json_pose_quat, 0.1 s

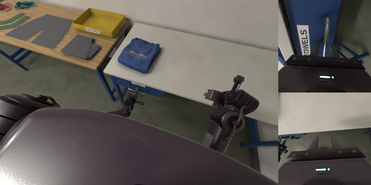R 479 -254 990, 55 0 -84, 0 -100 0, 40. L 534 192 681, 91 0 -42, -42 0 -91, 36. Base. Head 20 62. Camera 115 22 1498, 44 16 -88, 34 -94 0
{"right": {"position": [0.479, -0.254, 0.990], "rotation": [0.002, -0.958, 0.000, -0.286], "gripper": 0.040}, "left": {"position": [0.534, 0.192, 0.681], "rotation": [0.381, -0.596, 0.595, -0.382], "gripper": 0.036}, "base": [0.000, 0.000, 0.000], "head": [0.350, 1.081]}

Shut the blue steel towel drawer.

{"right": {"position": [0.479, -0.254, 0.989]}, "left": {"position": [0.504, 0.191, 0.694], "rotation": [0.381, -0.595, 0.595, -0.382]}}
